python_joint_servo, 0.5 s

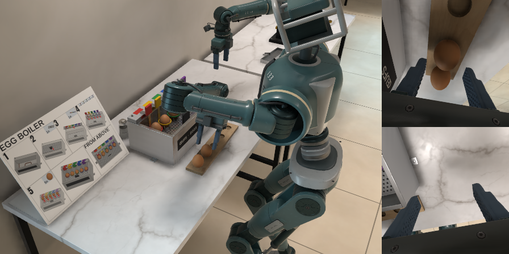R joints 128 59 -117 114 -71 89 58, 399 -269 220, 0 0 -100, -15 -99 0, 80. L joints 101 16 -114 120 90 -90 5, 321 107 68, 5 40 -92, -99 12 0, 57. Torso joints 374. Base. Camera -84 1220 1005, 31 -75 -59, -92 -38 -1
right.servo_j([2.231, 1.037, -2.037, 1.993, -1.233, 1.551, 1.021])
right.gripper.move(0.080)
left.servo_j([1.756, 0.285, -1.988, 2.101, 1.578, -1.578, 0.083])
left.gripper.move(0.057)
torso.move(0.374)
base.move(0.000, 0.000, 0.000)

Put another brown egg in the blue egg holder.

left.servo_j([1.716, 0.273, -2.020, 2.078, 1.534, -1.556, 0.092])
